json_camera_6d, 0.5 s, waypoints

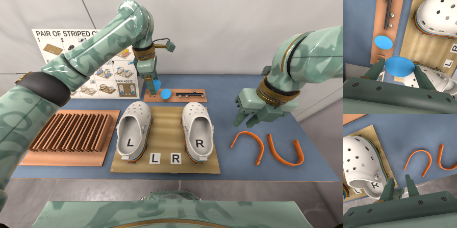R 227 29 360, -1 59 80, 99 9 -5, 30. L -70 -122 471, 11 57 81, -1 82 -58, 78. Base. Head 0 55. Camera 457, 0 -57 -82
{"right": {"position": [0.227, 0.029, 0.360], "rotation": [0.100, -0.799, 0.593, 0.995, 0.089, -0.048], "gripper": 0.030}, "left": {"position": [-0.070, -0.122, 0.471], "rotation": [0.994, -0.054, -0.091, -0.009, 0.817, -0.576], "gripper": 0.078}, "base": [0.000, 0.000, 0.000], "head": [0.001, 0.960]}

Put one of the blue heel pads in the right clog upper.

{"right": {"position": [0.398, 0.090, 0.401], "rotation": [0.244, -0.795, 0.556, 0.970, 0.207, -0.128], "gripper": 0.030}, "left": {"position": [0.032, -0.028, 0.387], "rotation": [0.999, -0.021, -0.039, -0.007, 0.801, -0.598], "gripper": 0.078}, "base": [0.000, 0.000, 0.000], "head": [0.001, 0.960]}
